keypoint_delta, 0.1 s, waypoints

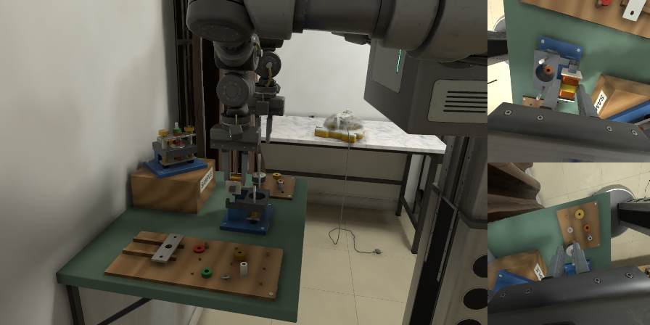R 61 285 976, 0 100 0, 98 0 -20, 18. L -15 323 777, 0 100 1, -98 0 20, 32. Base. Camera 435, 1 35 94, 100 -2 0

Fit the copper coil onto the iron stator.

R499500499502501500502500500 L499503493510500509493500513 B500500499
